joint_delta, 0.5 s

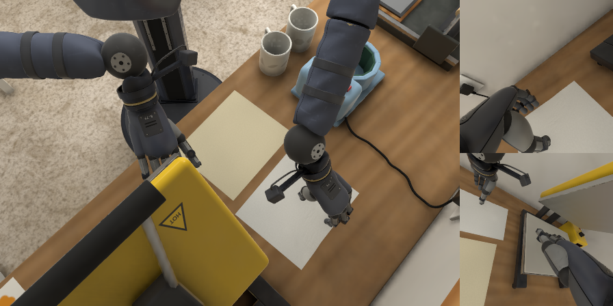R joints 103 6 -94 98 -115 77 -105, 503 113 185, 3 -5 -100, 93 36 1, 28, tips 56 104 74, 26 141 100, 5 153 102, -18 145 97, -40 123 85. L joints -57 135 25 91 76 -49 97, 596 427 70, -4 -4 -100, -68 -73 6, 58, tips 15 -10 124, 21 -84 125, 4 -83 125, -12 -84 122, -27 -86 110. Torso joints 689. Camera 760 238 859, -36 0 -93, 2 100 -1

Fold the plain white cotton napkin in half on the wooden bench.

R397420447392431353335499t500500501i500502497m500500500r500500500l500500500 L613397385568415512509501t500500500i500500500m500500500r500500500
